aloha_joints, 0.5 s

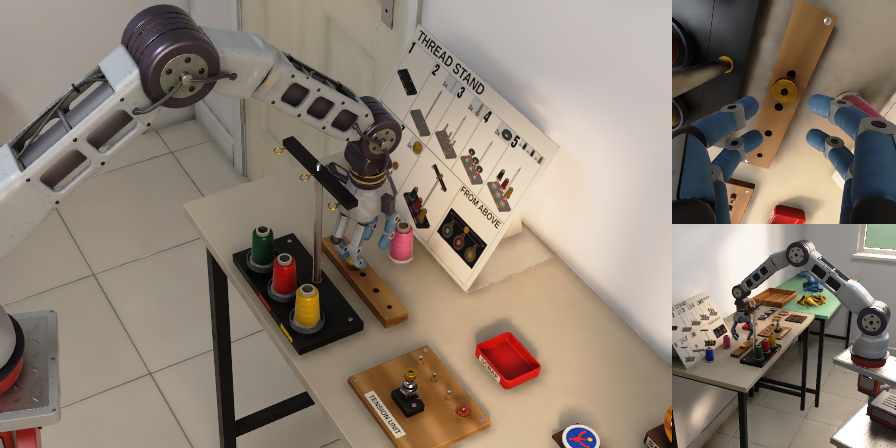R joints 75 50 81 0 49 -25, 454 -637 76, 0 0 -100, 64 -77 0, 43, tips 18 -30 146, 18 30 146, -18 30 146, -18 -30 147. Torso joints 421. Camera -892 -281 1363, 73 -17 -66, -20 -98 3
[1.302, 0.871, 1.411, 0.003, 0.858, -0.430, 0.34, 0.018, -0.030, 0.146, 0.018, 0.030, 0.146, -0.018, 0.030, 0.146, -0.018, -0.030, 0.147, 0.421]

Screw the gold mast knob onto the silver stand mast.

[1.300, 0.931, 1.413, 0.004, 0.796, -0.429, 0.20, 0.018, -0.023, 0.145, 0.018, 0.022, 0.145, -0.018, 0.022, 0.145, -0.018, -0.021, 0.146, 0.421]
